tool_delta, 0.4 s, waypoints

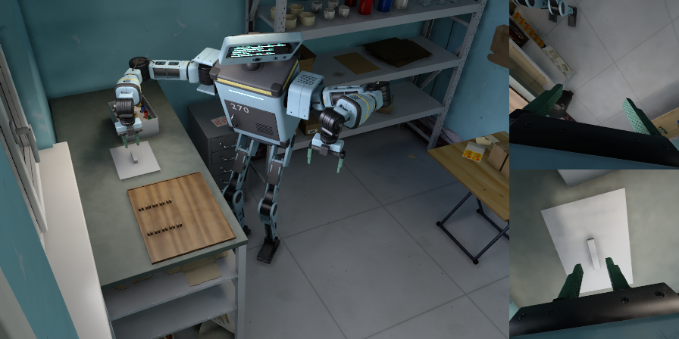R -531 1279 1712, 0 100 2, 91 -1 42, 43. L 309 1114 1388, 0 100 0, 90 0 -43, 110. Base. Camera 1376, 2 64 77, 100 -3 0

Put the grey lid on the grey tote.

R496498574500499500500 L500500500 B500500500
